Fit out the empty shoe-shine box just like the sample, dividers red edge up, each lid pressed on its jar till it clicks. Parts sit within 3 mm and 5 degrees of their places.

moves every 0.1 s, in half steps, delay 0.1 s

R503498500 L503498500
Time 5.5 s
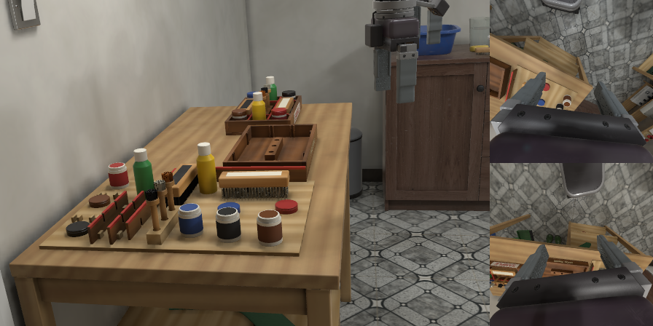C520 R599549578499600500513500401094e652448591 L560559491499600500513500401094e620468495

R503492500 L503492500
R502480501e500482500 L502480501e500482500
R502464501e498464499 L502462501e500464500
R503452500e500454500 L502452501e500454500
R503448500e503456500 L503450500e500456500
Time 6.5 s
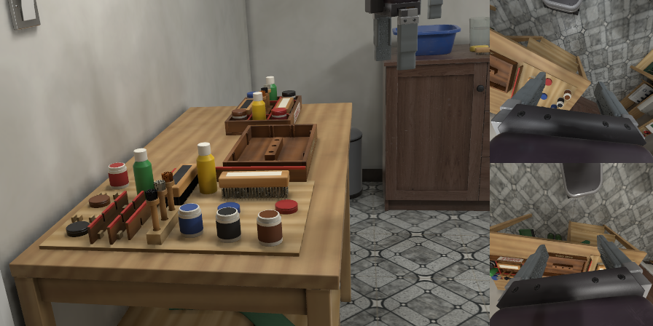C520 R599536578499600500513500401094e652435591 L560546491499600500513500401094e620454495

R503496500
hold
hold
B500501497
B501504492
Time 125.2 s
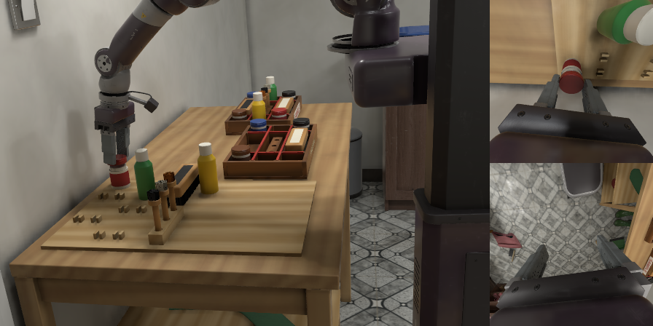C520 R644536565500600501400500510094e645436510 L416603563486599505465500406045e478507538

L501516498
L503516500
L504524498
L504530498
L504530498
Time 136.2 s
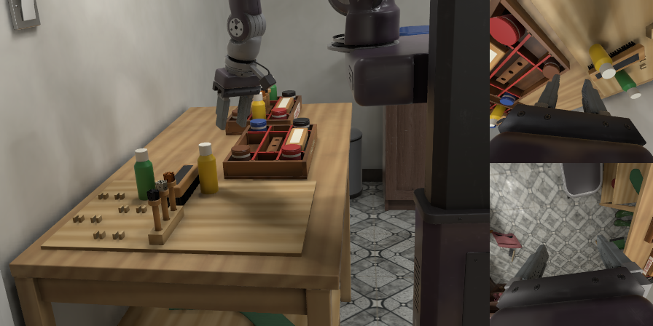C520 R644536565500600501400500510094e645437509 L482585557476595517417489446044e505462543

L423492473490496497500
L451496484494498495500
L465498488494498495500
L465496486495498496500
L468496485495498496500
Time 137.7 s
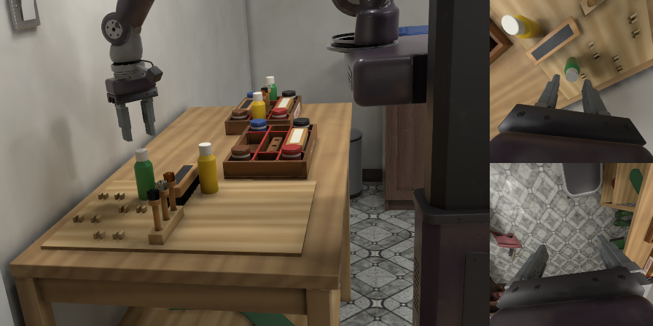C520 R644535565500600501400500510094e645437509 L435584542501600501419501442044e483477529

hold
L500518500
L498538499
L498546499
L500540500
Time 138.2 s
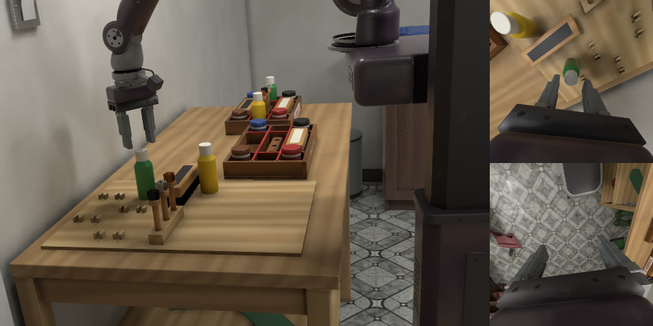C520 R644535565500600501400500510094e645437509 L435589542500600500419500442044e481480529

L503530500
L503520500
L501508498
hold
hold
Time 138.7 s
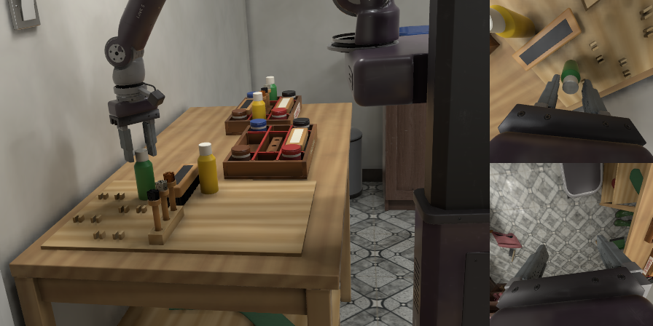C520 R644535565500600501400500510094e645437509 L435596542500600500419500442044e479486530

L503498500500500500460
L503498500500500500460
L503498500500500500467
hold
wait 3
L505470504
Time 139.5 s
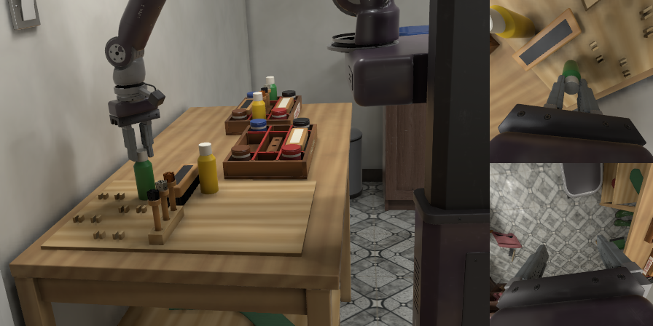C520 R644535565500600501400500510094e645437509 L435596542500600500419500442027e479486530

L512440510
L525424527500498500500
L542428544
L557444562498498499500
L565462575498498499500
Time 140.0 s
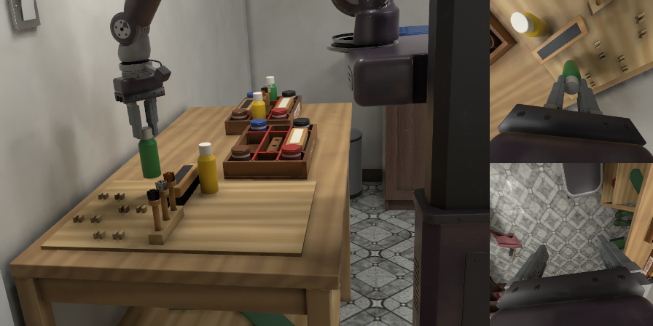C520 R644535565500600501400500510094e645437509 L440583547499600500419500441027e485474532

L570478578500498500500
L572488578501496498500
L574492580
L574494580500498500500
L574494582500498500500
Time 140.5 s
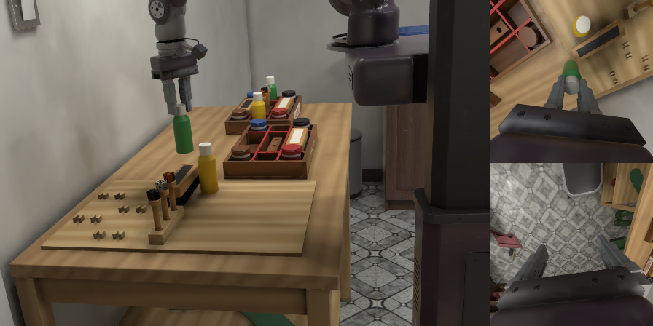C520 R644535565500600501400500510094e645437509 L458577567500600500421500439027e496467544

L576494581
L574494580501496498500
L574494580
L573494581503498500500
L573494581502498501500
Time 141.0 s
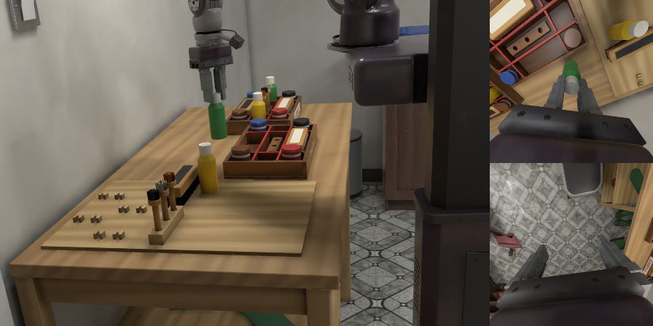C520 R644536565500600501400500510094e645437509 L478576588500600499423499437027e508465556

L574494580500496500500
L574494580
L573494581503498500500
L573494581503498500500
L574496580503496500500
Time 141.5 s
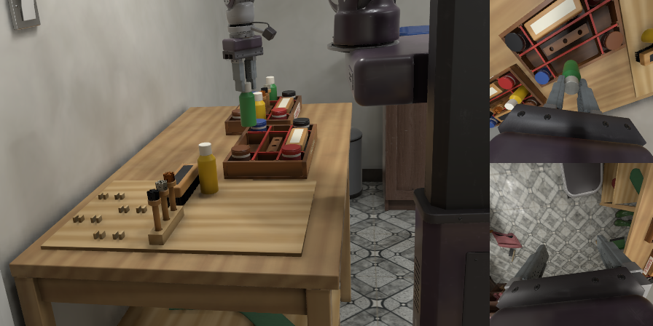C520 R644536566500600501400500510094e645437509 L497576609500600499424499435027e520468568

L571500577
L560514565
L548530552501498498500
L531538535
L518536518
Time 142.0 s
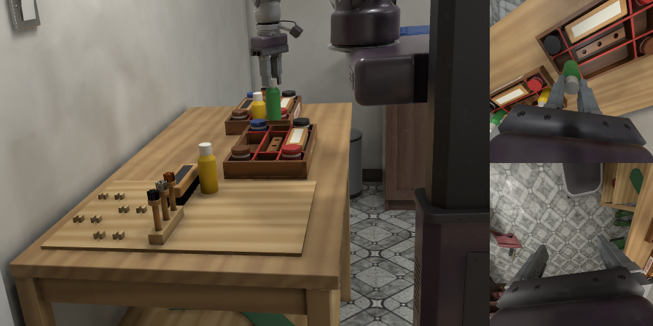C520 R644536565500600501400500509094e645437509 L514579627500600499426500433027e530476578

L509522508502500501500
hold
hold
hold
hold
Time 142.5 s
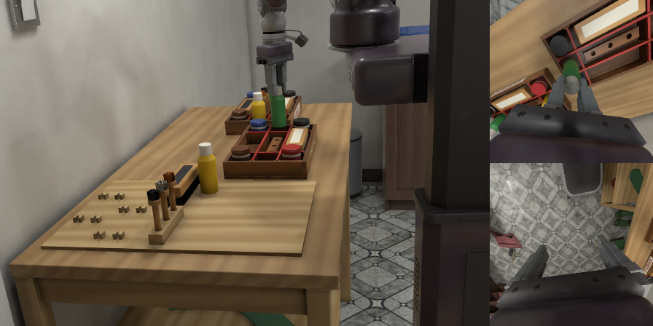C520 R644536565500600501400500510094e645437509 L516584630500600500426500433027e531481580

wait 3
L503518497
L505540497
L505544497
L501534498
L501524498
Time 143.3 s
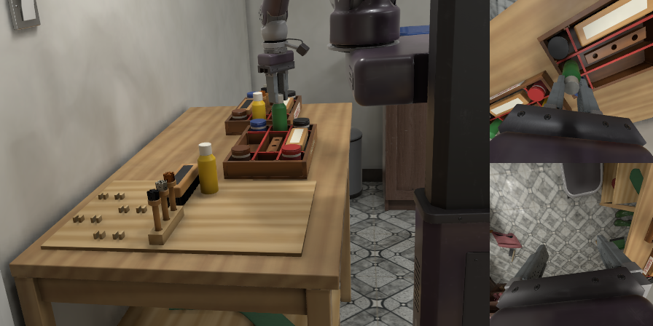C520 R644536565500600501400500510094e645437509 L517591630500600499426500433027e531486582

L501516496
L501506498
L501502498500500500511
hold
hold
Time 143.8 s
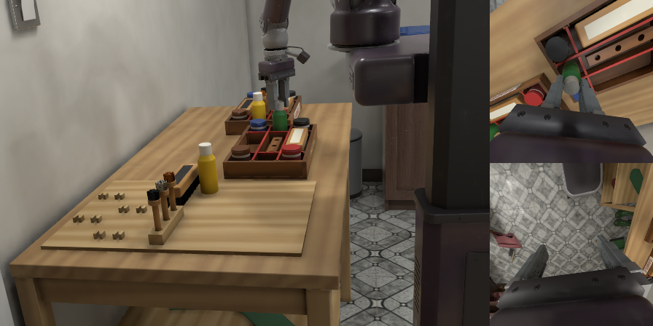C520 R644536565500600501400500510094e645437509 L517595630500600500426500433038e530489583

hold
hold
hold
hold
hold
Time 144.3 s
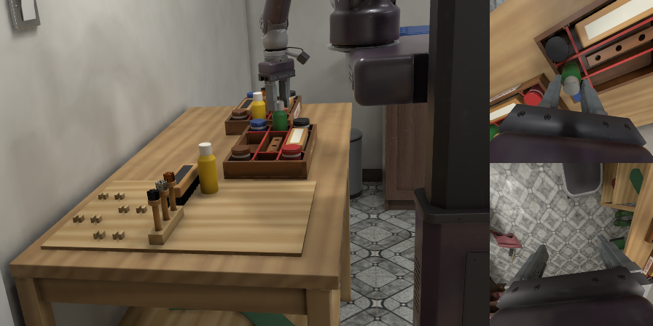C520 R644536565500600501400500510094e645437509 L517596630500600500426500433038e530489583

L500496497
hold
hold
hold
L500470497
L500444494500500500506
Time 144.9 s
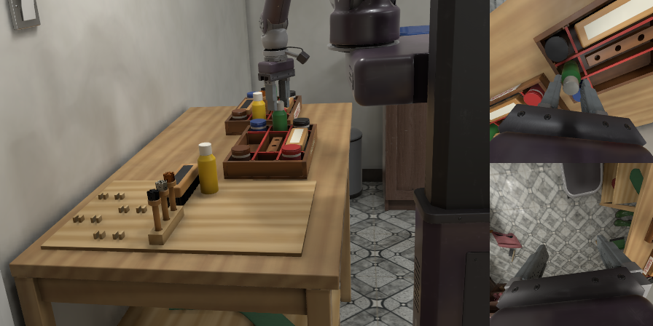C520 R644536565500600501400500510094e645437509 L517595630500600499426500433038e530489583

L493438483
L486452467500500500500
L475470444
L463484423
L455494411
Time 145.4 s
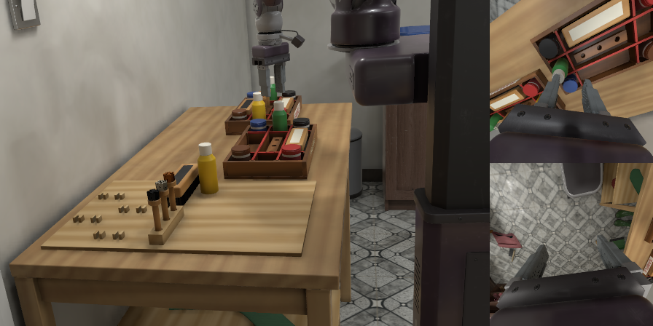C520 R644536565500600501400500510094e645437509 L512583621500600500426500433044e529477577

L453498404
L452498403
L452498403500500500500
L453498401
L453498401
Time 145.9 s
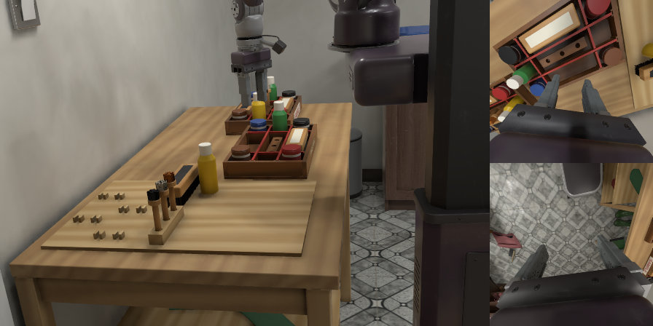C520 R644536565500600501400500510094e645437509 L499583597500600501426501433044e519468566

L452500403
L453500404
Re500502500 L453498404e457486452
L452498403
L452500403
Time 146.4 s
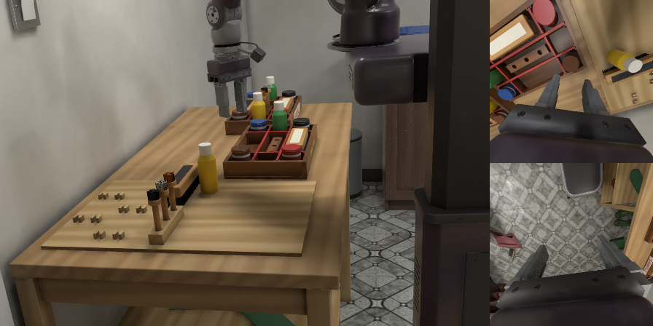C520 R644535565500600501400500510094e645437509 L485583572500600501426501433044e508463553

L453500404498502499500
L453500407
L458500414499500502500
L467498432
L475498452
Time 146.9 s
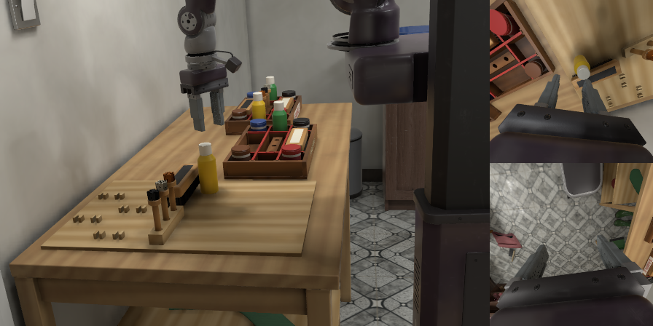C520 R644535565500600501400500510094e645437509 L472584549500600501425501434044e498462537

L487498475
hold
hold
L501498498
L501502498
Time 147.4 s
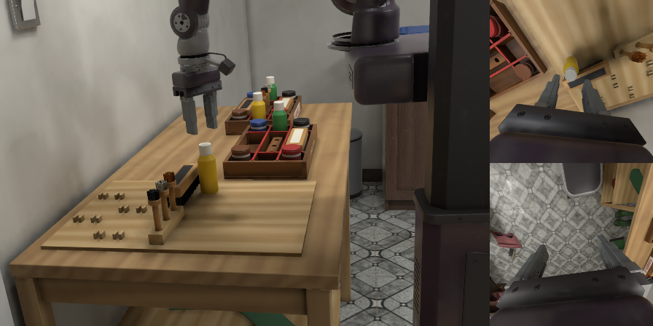C520 R644535565500600501400500510094e645437509 L470583544500600500425500434044e496462533

L501520498
L503538500
L504544501
L504538501
L503530500
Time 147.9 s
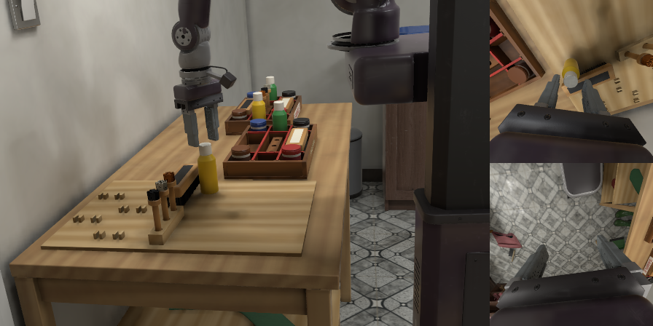C520 R644535565500600501400500510094e645437509 L470591544500600500425500433044e492468535

L504520498
L503510497
L501502498
hold
L502498501502500501460
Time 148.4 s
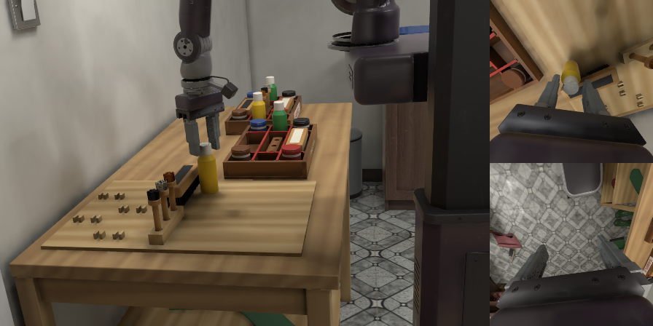C520 R644535565500600501400500510094e645437509 L470596544500600500425500433044e490472536

L503498500502500501460
L501498498500500500471
L501498498
hold
hold
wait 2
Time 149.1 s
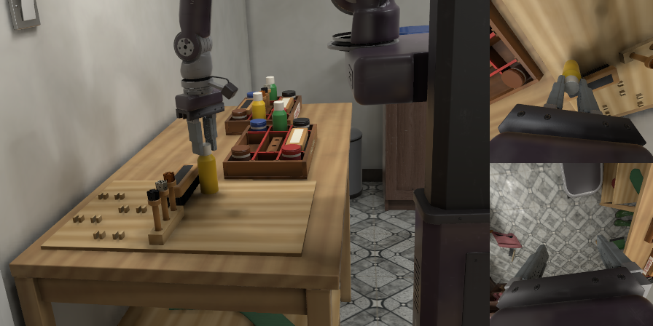C520 R644535565500600501400500510094e645437509 L470596544499600500425500433027e490472536

L503498500
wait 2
L502466501
L503434503
L510420506
L521426513500502500500
L539444528
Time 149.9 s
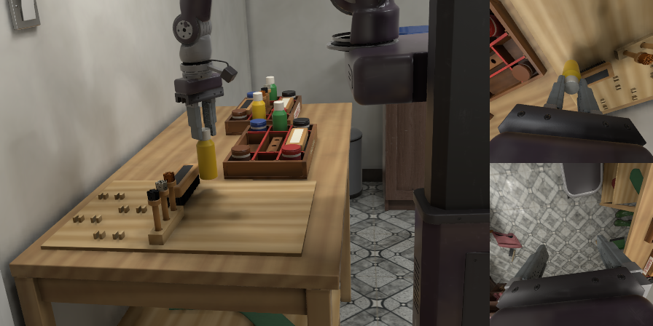C520 R644535565500600501400500510094e645437509 L471585545499600501425500433027e496463534

L557462544500504500500
L574476558500504500500
L586486563500506500500
L591492566500506497500
L587498564
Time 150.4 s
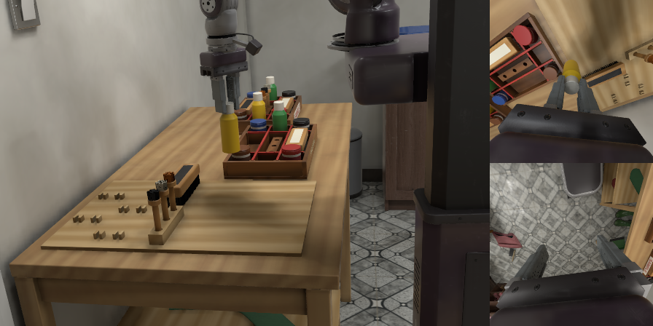C520 R644535565500600501400500510094e645437509 L486576557498600500423499436027e509454541

L574514555501504498500
L558528542501504498500
L537538527
L521538515501502498500
L510524506
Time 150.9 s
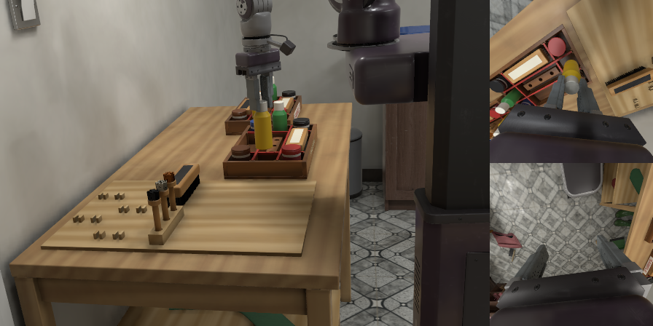C520 R644536565500600501400500509094e645437509 L504581570500600500421499438027e517457553

hold
L503498497
hold
hold
hold
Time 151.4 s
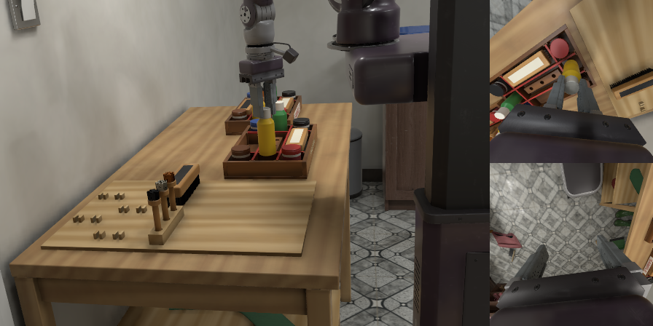C520 R644536565500600501400500510094e645437509 L505584571500600500421500439027e517460555

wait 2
L498518499
L496540499
L496544499
L498534499
L500522500
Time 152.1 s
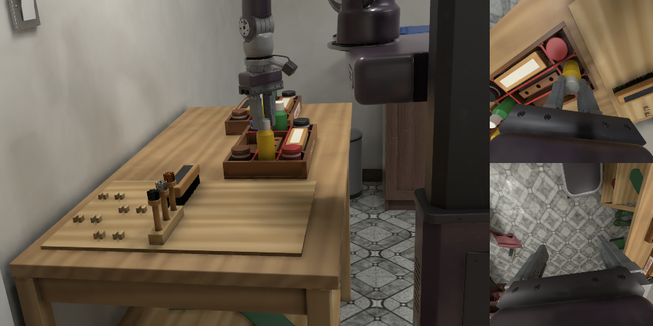C520 R644536565500600501400500510094e645437509 L504591571500600500421500439027e514466558

L503514497
L503506497
L501502498500500500511
hold
hold
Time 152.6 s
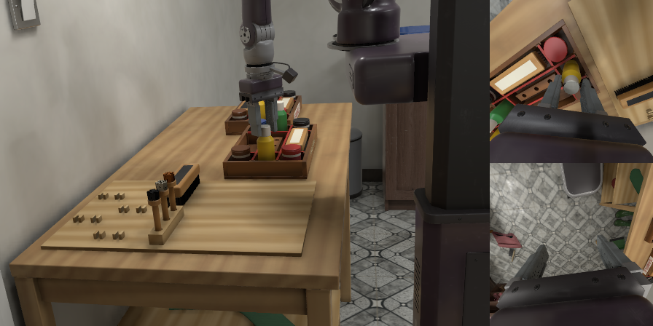C520 R644536565500600501400500510094e645437509 L504595571500600500421500439038e512470560

hold
hold
hold
L500468497
L497440495500504500521
L485438487500510500500
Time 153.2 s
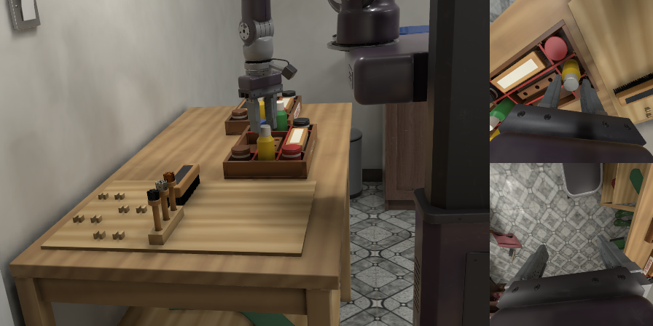C520 R644536566500600501400500510094e645437509 L504591571500600500421500439038e513468559

L470454477500516500500
L449476464500526500500
L432496457500534500500
L425512452500538500500
L422522449500540500500
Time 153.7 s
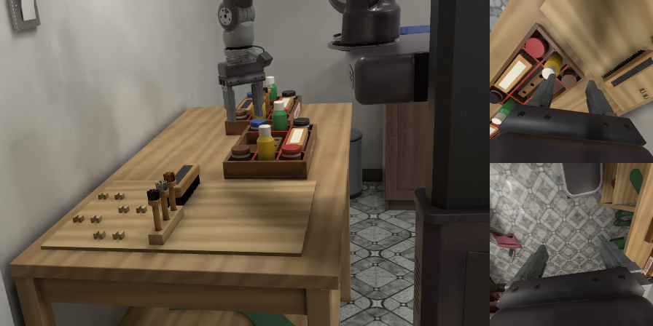C520 R644536565500600501400500510094e645437509 L491584563500600500409500458059e509460549

L424528448500540500500
L425530449499538502500
L427532450500538503500
L425534449500540503500
L427532450499538502500
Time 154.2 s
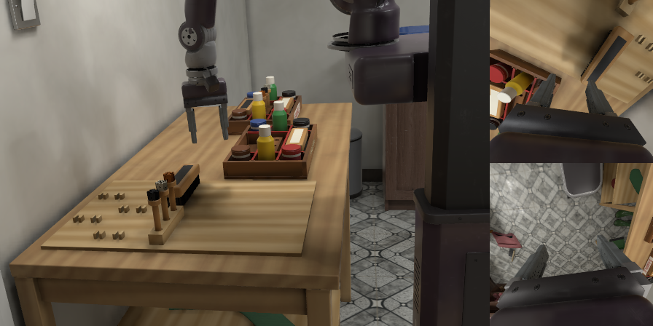C520 R644535565500600501400500510094e645437509 L471592550501600501400501493059e494469540

L431530454499536502500
L445524463500528503500
L461516472500520503500
L481508486499512502500
hold
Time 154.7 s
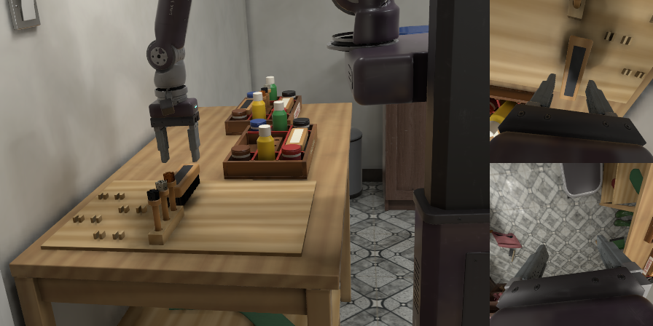C520 R644535565500600501400500510094e645437509 L456599541501600501402501518059e485478532

hold
hold
L501524498
L501548498
L500550500502502501500
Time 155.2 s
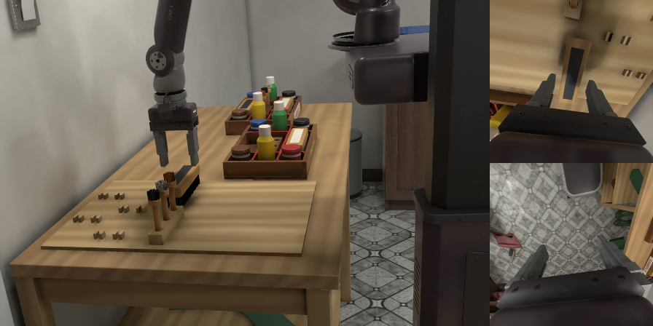C520 R644535565500600501400500510094e645437509 L456603541501600500402501520059e484481532

L502536501
L503518500
hold
hold
hold
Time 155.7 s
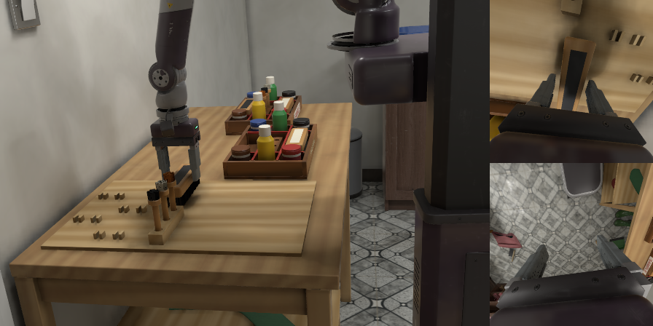C520 R644535565500600501400500510094e645437509 L456609541500600500402500521059e481488532

L501498498500500500460
L500498500500500500460
L500498500500500500460
L503498500500500500490
L503498500499500502490
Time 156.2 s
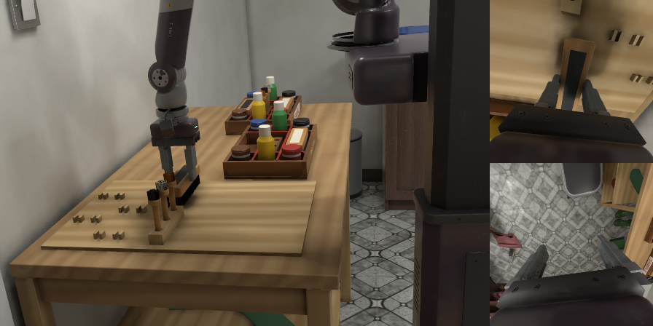C520 R644535565500600501400500510094e645437509 L455609541500600500402500521044e481488532

L501498498499500502490
hold
L501498498500500500500
hold
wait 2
L506472505
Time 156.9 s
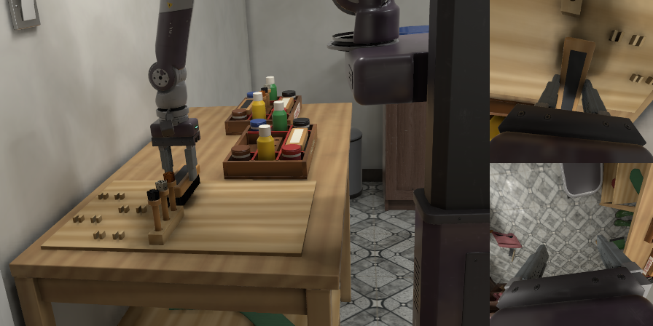C520 R644535565500600501400500510094e645437509 L456609541500600500402500521044e481488532

L510446513
L522438532
L535444551
L543454569
L550462580
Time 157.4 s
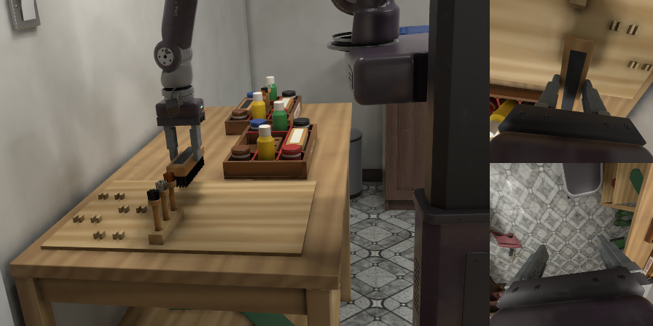C520 R644535565500600501400500510094e645437509 L459600546499600500402499521044e487478536

L553466585
L556466588
L556472588
L558480589501498498500
L556490591
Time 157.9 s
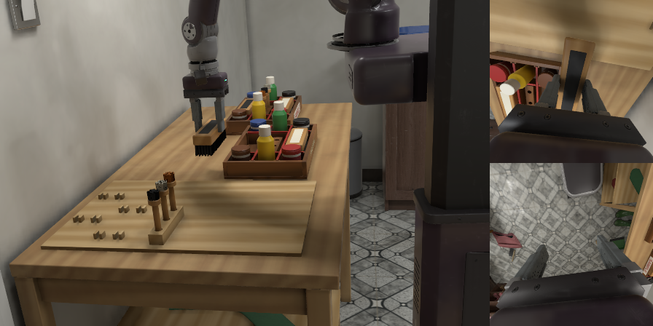C520 R644535565500600501400500510094e645437509 L474590570499600500402500521044e499471550

L556494591
L556498591
L556504588502500501500
L548518576
L540530561
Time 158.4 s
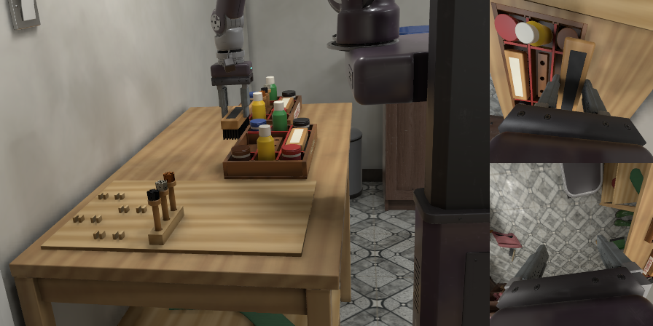C520 R644536565500600501400500510094e645437509 L489589593500600499402500520044e511473564

L527536539
L516536522
L508522509
hold
hold
